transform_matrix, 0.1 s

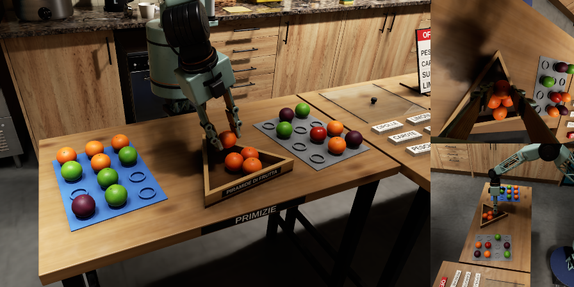R 871 -300 96, 0 34 -94, 4 94 34, 51. Base. Camera 1545 -789 591, -70 47 -53, 55 84 2
matrix: -0.999 0.035 0.004 0.871 0.035 0.938 0.345 -0.300 0.009 0.345 -0.939 0.096; gripper: 0.051
base: 0.000 0.000 0.000

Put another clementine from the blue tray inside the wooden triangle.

matrix: -1.000 0.008 0.002 0.874 0.008 0.926 0.377 -0.285 0.001 0.377 -0.926 0.078; gripper: 0.049
